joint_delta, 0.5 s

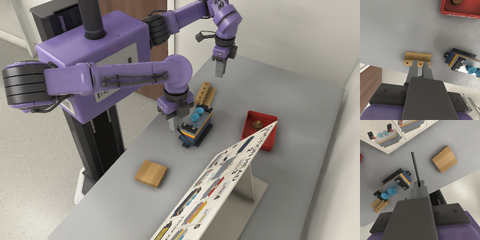R joints 134 19 66 104 102 91 -124, 408 -13 144, -1 -1 -100, -20 -98 1, 4. L joints 115 86 88 133 -24 -132 116, 345 307 140, 0 -1 -100, 30 -95 1, 15. Torso joints 637. Base. Camera 819 -470 808, -45 53 -72, 75 66 1

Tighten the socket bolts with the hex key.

R473391529421516486498496 L515587500449538396438500 B500500500
